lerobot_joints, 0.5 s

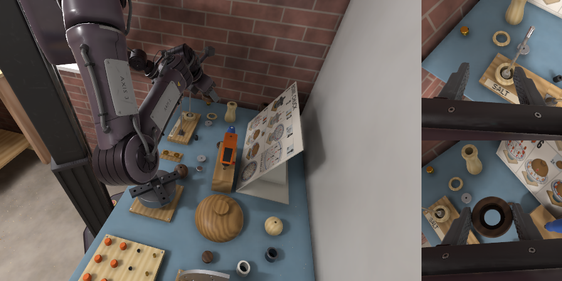R joints -7 40 -38 136 -7 -71 46, 393 -87 253, 59 17 -79, 28 -96 0, 54. L joints -39 32 -28 126 22 -32 12, 354 147 158, 73 -15 -67, -20 -98 0, 60. Torso joints 946. Base. Camera 49 -714 680, 37 64 -67, 89 -44 8
{"right_j1.pos": -7.3, "right_j2.pos": 40.4, "right_j3.pos": -37.9, "right_j4.pos": 135.5, "right_j5.pos": -6.9, "right_j6.pos": -70.5, "right_j7.pos": 46.2, "right_grip.pos": 49, "left_j1.pos": -38.6, "left_j2.pos": 32.4, "left_j3.pos": -28.1, "left_j4.pos": 125.8, "left_j5.pos": 22.4, "left_j6.pos": -32.4, "left_j7.pos": 12.0, "left_grip.pos": 54, "t1.pos": 946.0, "forward.pos": 0.0, "left.pos": 0.0, "turn_left.pos": 0.0}

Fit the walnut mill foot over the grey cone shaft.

{"right_j1.pos": 16.4, "right_j2.pos": 45.7, "right_j3.pos": -77.4, "right_j4.pos": 135.7, "right_j5.pos": 12.5, "right_j6.pos": -68.1, "right_j7.pos": 40.5, "right_grip.pos": 44, "left_j1.pos": -38.7, "left_j2.pos": 32.4, "left_j3.pos": -28.1, "left_j4.pos": 125.9, "left_j5.pos": 22.5, "left_j6.pos": -32.4, "left_j7.pos": 11.9, "left_grip.pos": 54, "t1.pos": 946.0, "forward.pos": 0.1, "left.pos": -0.1, "turn_left.pos": 0.0}
